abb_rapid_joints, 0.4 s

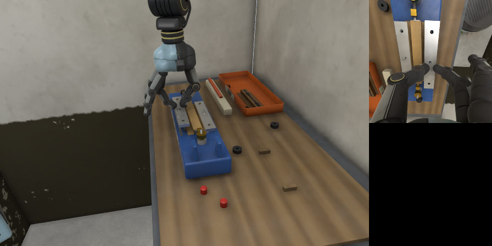R joints 20 32 29 113 -23 41 -120, 649 40 125, 0 0 -100, -81 59 0, 7, tips 0 -14 176, 30 95 176, 0 16 178, -30 96 176. Torso joints 498. Camera 197 -488 455, 57 65 -50, 72 -69 -7
MoveAbsJ [19.7,32.4,29.5,112.8,-23.3,41.0,-120.1], vmax, fine, tool0;
g_MoveTo 6.8;
Set_thumb [0.0,-14.3,175.9];
Set_index [30.3,95.0,176.4];
Set_middle [0.0,15.8,177.9];
Set_ring [-30.3,95.5,176.4];
Set_torso [497.8];

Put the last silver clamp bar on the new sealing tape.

MoveAbsJ [19.3,33.0,29.0,113.0,-23.8,40.2,-119.7], vmax, fine, tool0;
g_MoveTo 0.0;
Set_thumb [0.0,-0.8,170.1];
Set_index [30.3,94.9,176.5];
Set_middle [0.0,-5.1,168.6];
Set_ring [-30.3,95.4,176.4];
